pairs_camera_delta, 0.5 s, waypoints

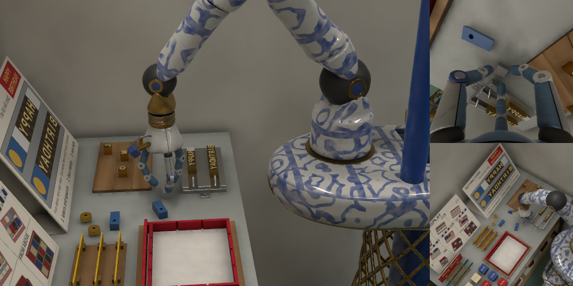R -114 89 1605, 2 89 45, -33 -42 84, 34, tips 0 -25 147, 22 13 146, -21 12 146. Base. Camera 851, -2 -89 -46

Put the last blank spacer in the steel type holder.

position x=+1 y=+17 z=+8 grip=-1 thumb thumb_x=+0 thumb_y=+1 thumb_z=+0 index index_x=+0 index_y=+0 index_z=+0 middle middle_x=+0 middle_y=+0 middle_z=+0
